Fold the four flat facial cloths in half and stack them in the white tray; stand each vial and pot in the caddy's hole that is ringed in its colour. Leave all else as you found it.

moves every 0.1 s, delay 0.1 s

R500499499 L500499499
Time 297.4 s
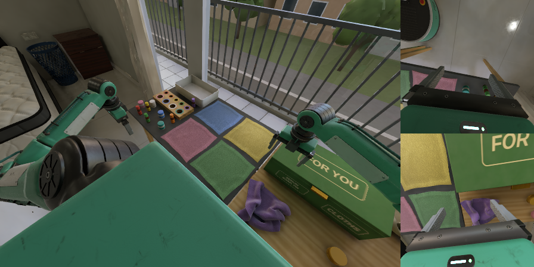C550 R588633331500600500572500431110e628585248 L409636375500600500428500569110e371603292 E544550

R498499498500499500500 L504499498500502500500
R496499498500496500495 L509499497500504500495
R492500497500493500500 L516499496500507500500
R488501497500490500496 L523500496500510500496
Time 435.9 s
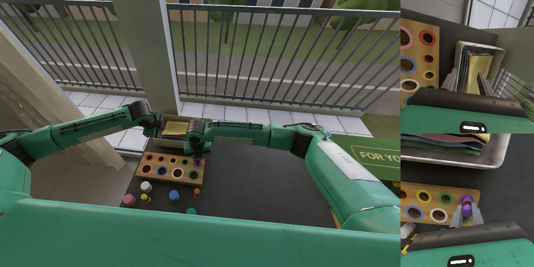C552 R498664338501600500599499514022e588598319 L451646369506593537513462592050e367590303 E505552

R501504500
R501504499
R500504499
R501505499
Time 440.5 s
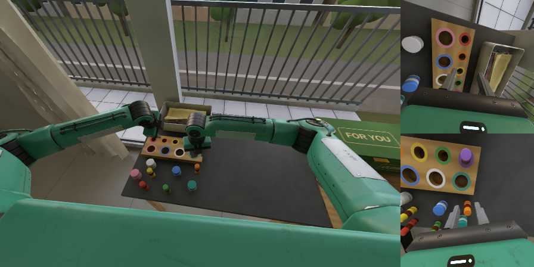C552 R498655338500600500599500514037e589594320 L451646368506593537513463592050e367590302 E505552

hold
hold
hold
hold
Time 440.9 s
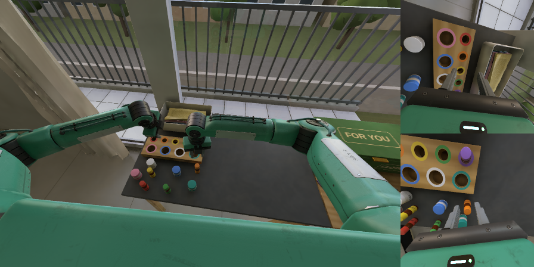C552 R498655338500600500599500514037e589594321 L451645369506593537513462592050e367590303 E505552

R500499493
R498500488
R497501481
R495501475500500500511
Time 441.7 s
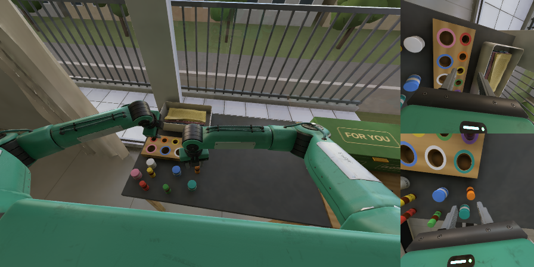C552 R495656323500600500599500515048e587598319 L451645369506593537513462592050e367590303 E505552

R495511470e493509497
R497517481
R499520490
R500519496
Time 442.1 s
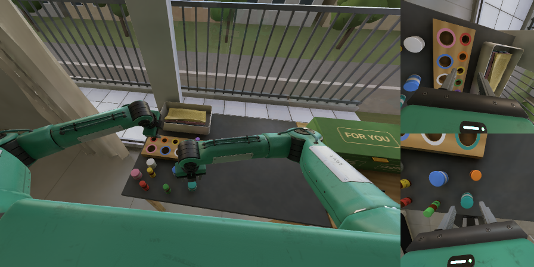C552 R492660311500600500599500515058e585603318 L451645369506593537513462592050e367590303 E505552

R501515499
R501510499
R501505499
hold
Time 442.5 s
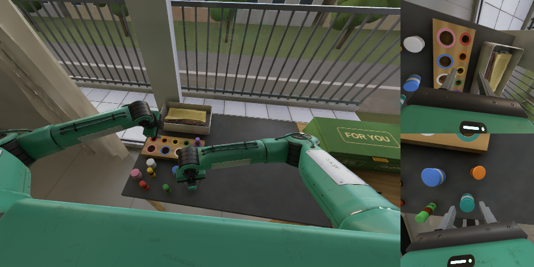C552 R492667310500600500599500515058e584606316 L451646369506593537513462592050e367590303 E505552

hold
hold
R501504500
R501509500
R501513500
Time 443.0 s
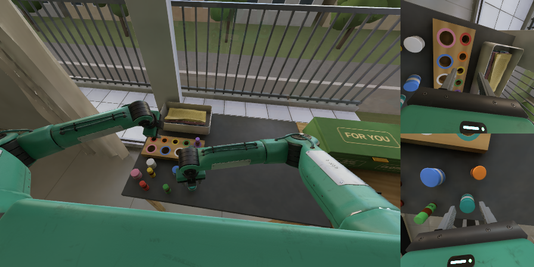C552 R492669310500600500599500515058e584607316 L451646369506593537513462592050e367590303 E505552

R500514500
R500512499
R501509499
hold
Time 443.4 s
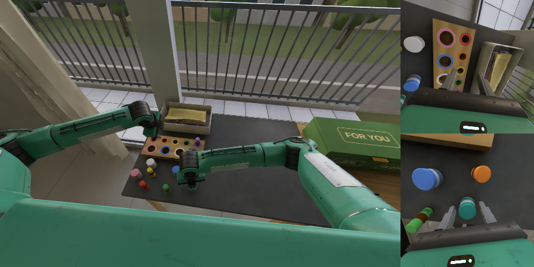C552 R492674311500600500599500515058e584610314 L451646369506593537513462592050e367590303 E505552

R501501499
hold
R500499499500500500496
hold
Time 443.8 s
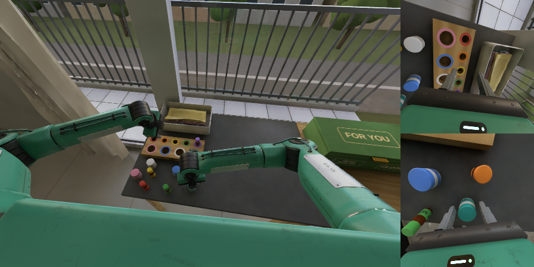C552 R492676311500600500599500515058e584610314 L451646369506593537513462592050e367590303 E505552

R501499499500501500496
hold
R501499499500500500496
hold
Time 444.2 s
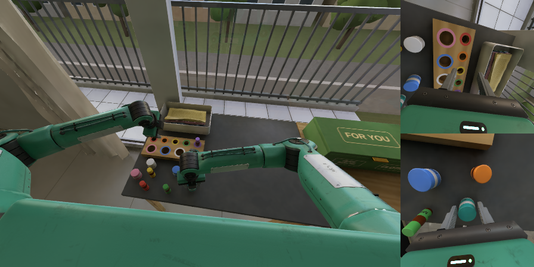C552 R492676311500600500599500514046e584610314 L451646369506593537513462592050e367590303 E505552

R500499499500500500496
hold
R501500499500500500496
hold
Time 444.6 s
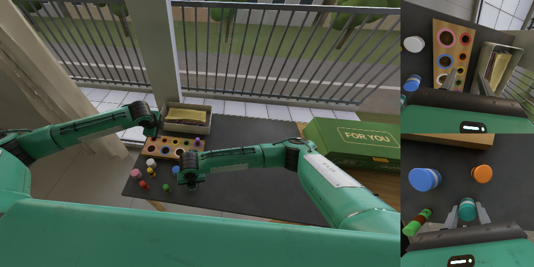C552 R492676310500600500599500514039e584610314 L451646369506593537513462592050e367590303 E505552

R501500499500500500496
hold
R501500499501500500496
hold
R501500499500500500505
hold
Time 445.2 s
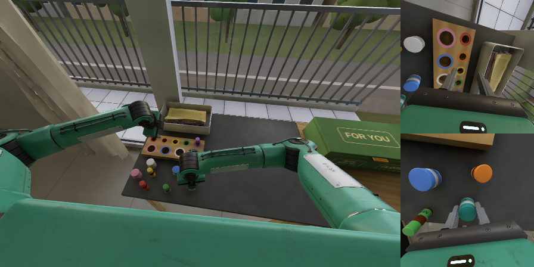C552 R492676310500600500599500514039e584610314 L451646369506593537513462592050e367590303 E505552

hold
R501495499
R501489499e501493505
R501481500
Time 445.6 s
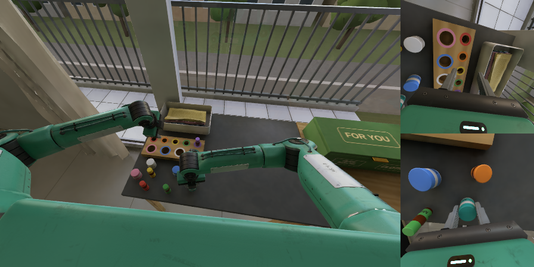C552 R492675310500600500599500514039e584610314 L451646369506593537513462592050e367590303 E505552

R501476500
R500469499
R500465500
R501466505
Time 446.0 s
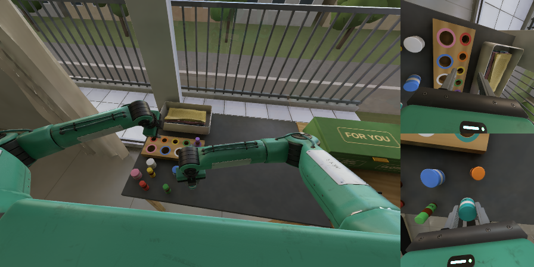C552 R492665310500600500599500514039e584605316 L451645369506593537513462592050e367590303 E505552

R502471512e502482509
R502481523
R502492531
R502498534
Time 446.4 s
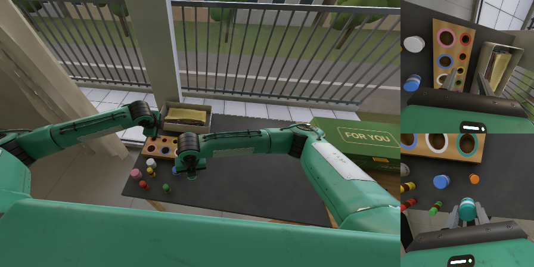C552 R493653316500600500599500514039e585598320 L451645369506593537513462592050e367590303 E505552

R502499536
R502499536
R502499535
R502499535e497491504
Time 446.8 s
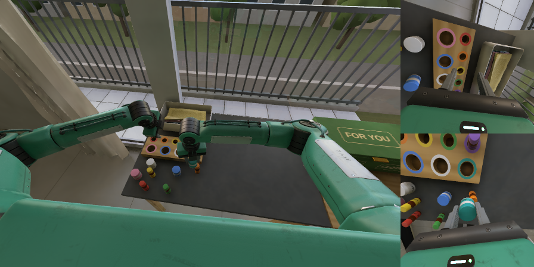C552 R493653332500600500599500514039e585596321 L451645369506593537513462592050e367590303 E505552

R502500534e495490505
R502504533
R502509530
R501516519
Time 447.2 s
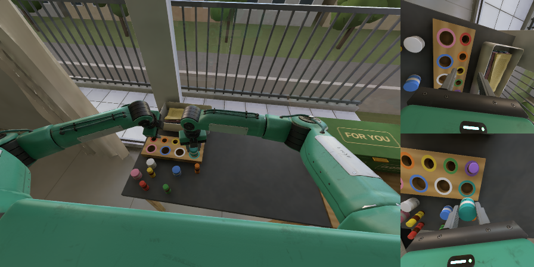C552 R494654347500600500599500514039e583593323 L451645369506593537513462592050e367590303 E505552

R501522507
R501522500
R501518499
R500514499
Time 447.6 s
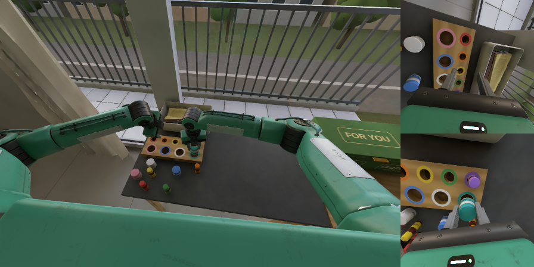C552 R494663353500600500599500514039e581596322 L451645369506593537513462592050e367590303 E505552

R501509499
R501504499
hold
hold
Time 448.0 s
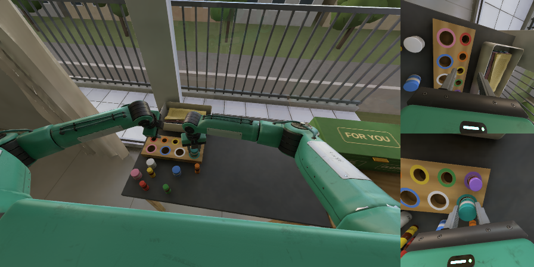C552 R494667353500600500599500514039e580599321 L451645369506593537513462592050e367590303 E505552

hold
R500499498
R500500497
R500501498
R500502499
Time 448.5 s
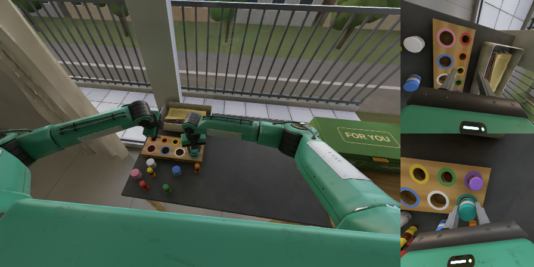C552 R494668352500600500599500514039e580599321 L451645369506593537513462592050e367590303 E505552

R501503499
R501503499
R501503499
R501503499
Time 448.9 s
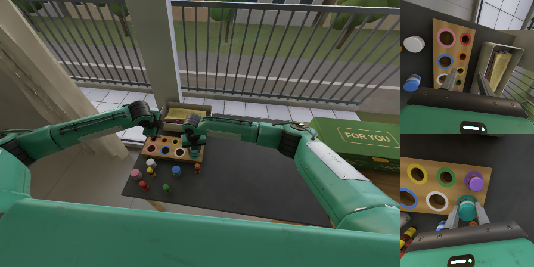C552 R494669352500600500599500514039e580600320 L451645369506593537513462592050e367590303 E505552

R501504499
R500504499
R500503499
R501503499
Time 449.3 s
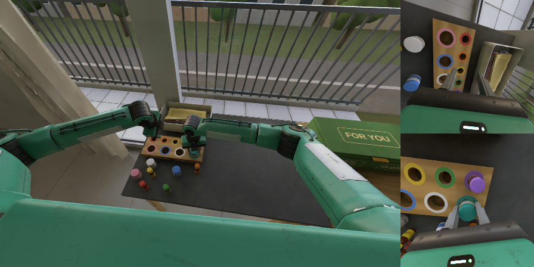C552 R494672352500600500599500514039e580601320 L451645369506593537513462592050e367590303 E505552

R501503499
R501503499
R500502499
R500501499
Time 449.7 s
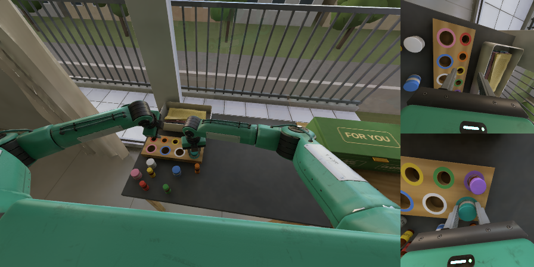C552 R494673352500600500599500514039e579601319 L451645369506593537513462592050e367590303 E505552

hold
hold
R501501499500500500515
hold
hold
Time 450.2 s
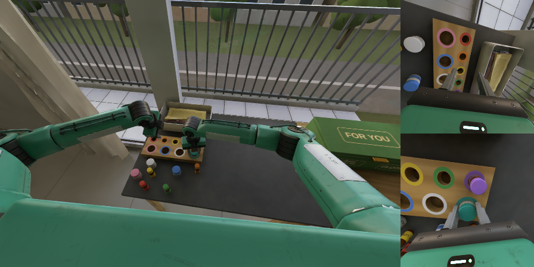C552 R494674352500600500599500514051e579602319 L451645369506593537513462592050e367590303 E505552

hold
R501497499
R501493499
R501489500e501493503
R501486499e501491504
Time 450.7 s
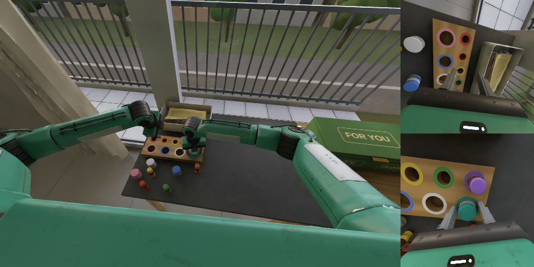C552 R494673352500600500599500514054e580601319 L451645369506593537513462592050e367590303 E505552

R500478499e503488505
R500467499
R501467499
R501479499
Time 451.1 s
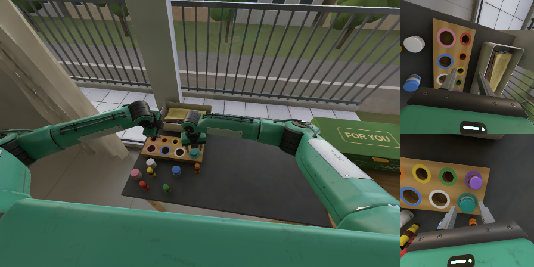C552 R494663352500600500599500514054e581596322 L451645369506593537513462592050e367590303 E505552

R501491499
hold
hold
hold
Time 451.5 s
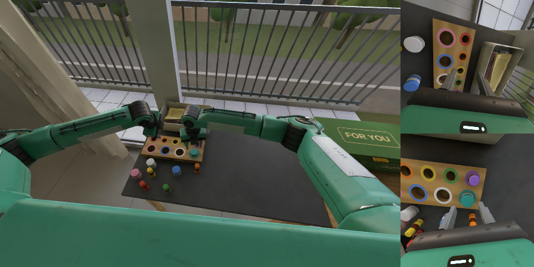C552 R494658352500600500599500514054e581594322 L451645369506593537513462592050e367590303 E505552

R506496498 L500499496499500500500
R511493497 L499500492498500500500
R517490496 L499500488497500501500
R522489495 L498501485497499501500
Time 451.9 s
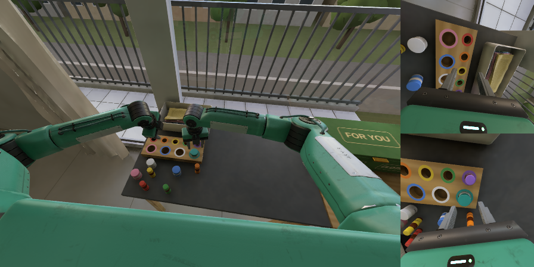C552 R497656351500600500599500514054e584593322 L451646367506593535513464592050e366590302 E505552

R528487493 L497502482496499501500
R533485491 L496502478494499501500
R536486490e535490491 L496502477494499501500
R536488490500500500504e534490490 L496502477494499501500
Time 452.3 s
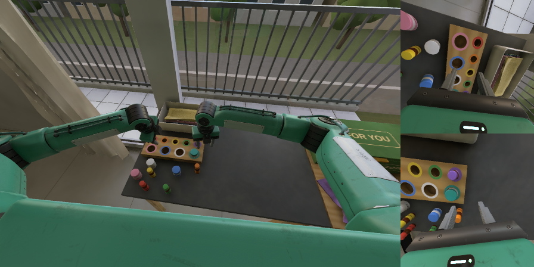C552 R509651348500600500599500514054e595591320 L449647359504596529512471595050e364590300 E505552

R536490489e533492488 L496502477494499501500
R537492488500500500503 L496502477494500501500
R537493488 L496502476494500501500
R537494488499500500505 L496502476493499501500
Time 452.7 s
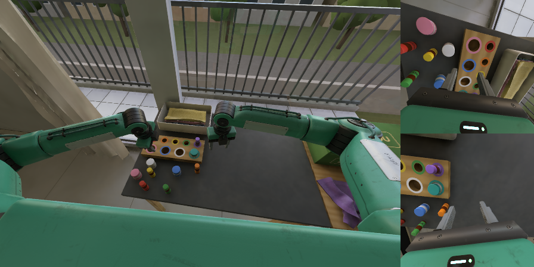C552 R525647344500600501599500514061e611587314 L447648349503598520511480597050e362589298 E505552

R537494488 L496502477493499501500
R537494488500500500504 L495502478494499501500
R537494487 L495502477494499501500
R537494487500500500504e530488477 L496502477494499500492
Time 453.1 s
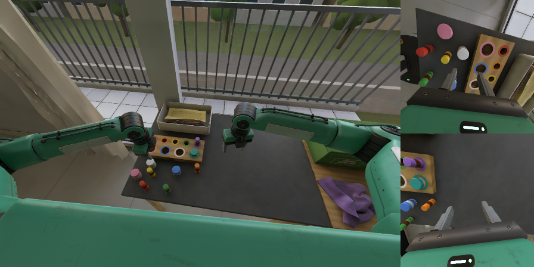C552 R541644339500600500599500514070e625585305 L444650339501599511510489599050e360588295 E505552

R536494487 L496502477494499500500
R537494487 L495503477494499501500
R536494488 L496507479495500501500
R536494488500500499506 L497511483497500501500
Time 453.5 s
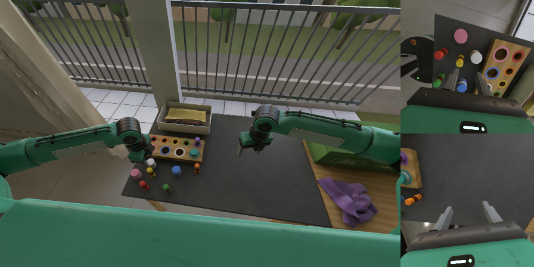C552 R556642334499600500599501514074e638581294 L442651330500600502509498600042e357588292 E505552

R533495489 L498513489
R528495490 L499514494
R523496492 L500513498
R519497493 L500511499
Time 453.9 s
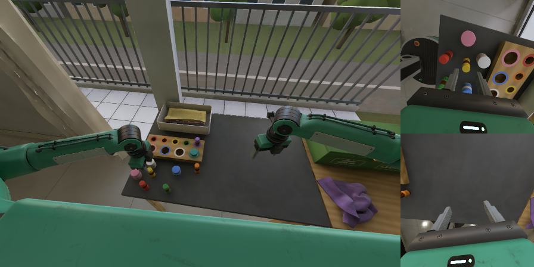C552 R570640330500600501599500514080e648577282 L441657326500600500509500600042e357589290 E505552

R515497494 L500508499
R510498496 L500505499
R505499498 L500502500
hold
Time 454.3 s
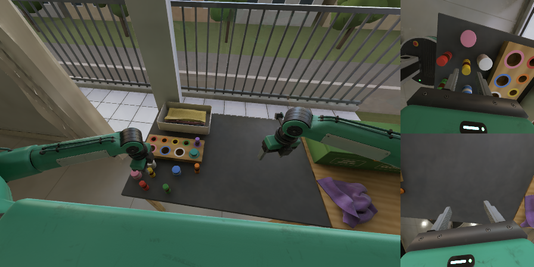C552 R575639328500600500599500514080e651575276 L441661326500600500509500600042e357591290 E505552

R500499499
hold
L500500498
L500504497
L501509496
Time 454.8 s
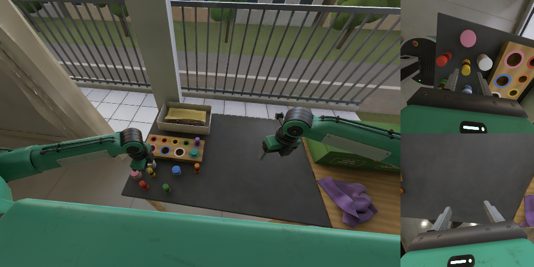C552 R575639328500600500599500514080e652575275 L441661326500600500509500600042e357591290 E505552

L501513497
L500514498
L500512499
L500508499
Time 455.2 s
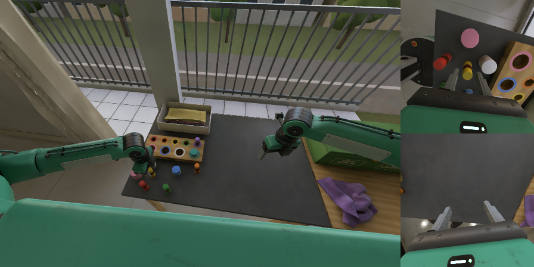C552 R575639328500600500599500514080e652575275 L442667325500600500509500600042e358593289 E505552

L500504499
hold
hold
L500499500500500500496
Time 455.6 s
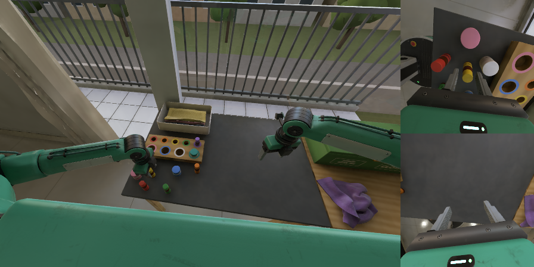C552 R575639328500600500599500514080e652575275 L442669325500600500509500600042e358594289 E505552

hold
L500499499500500500496
L499499499500500500496
L499499499500500500496
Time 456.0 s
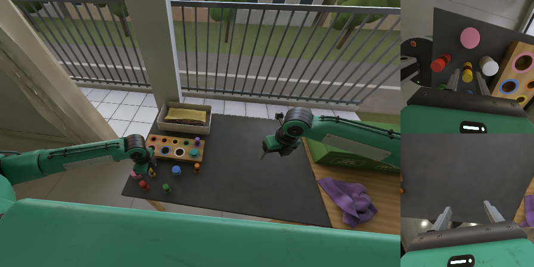C552 R575639328500600500599500514080e652575275 L442669325500600500509500600034e358594289 E505552

L500499499500500500496
L500499499500500500496
L500499499500500500496
L500499499500500500496
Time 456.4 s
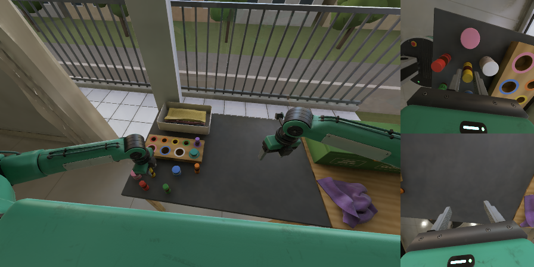C552 R575639328500600500599500514080e652575275 L442669325500600500509500600026e358594289 E505552

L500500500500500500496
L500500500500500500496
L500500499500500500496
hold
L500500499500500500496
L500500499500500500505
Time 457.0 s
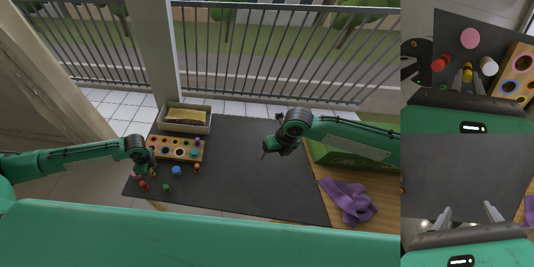C552 R575639328500600500599500514080e652575275 L442669325500600500509500600022e358594289 E505552

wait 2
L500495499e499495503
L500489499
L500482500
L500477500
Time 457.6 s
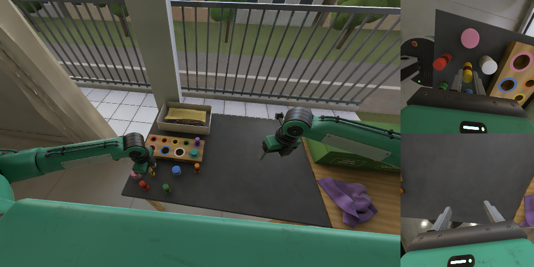C552 R575639328500600500599500514080e652575275 L442666325500600500509500600023e358592290 E505552

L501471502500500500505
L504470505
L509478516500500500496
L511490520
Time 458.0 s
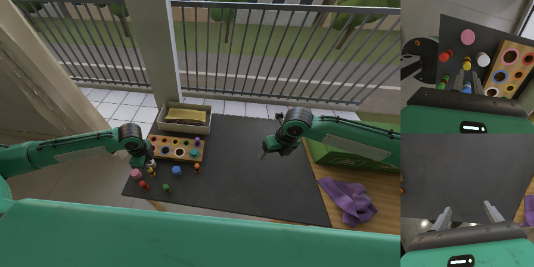C552 R575639328500600500599500514080e652575276 L443654328500600500509500600018e357589291 E505552

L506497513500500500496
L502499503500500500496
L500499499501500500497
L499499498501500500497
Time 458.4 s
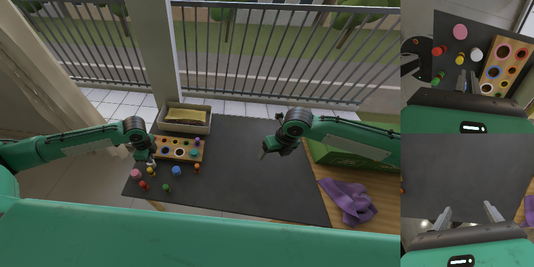C552 R575639327500600500599500514080e652575275 L445653332500600500509500600009e360590295 E505552

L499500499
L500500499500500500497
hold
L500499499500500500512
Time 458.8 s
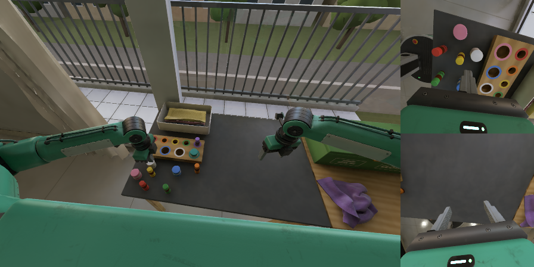C552 R575639328500600500599500514080e652575275 L445653332500600500509500600000e360590295 E505552

L499500498
L497502495500500500532
L495504492
L494505489500500500509
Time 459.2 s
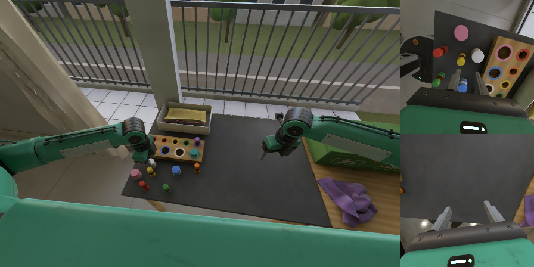C552 R575639328500600500599500514080e652575275 L444654331500600500509500600036e360590294 E505552

L493507488
L493509489
L496509492
L498509495
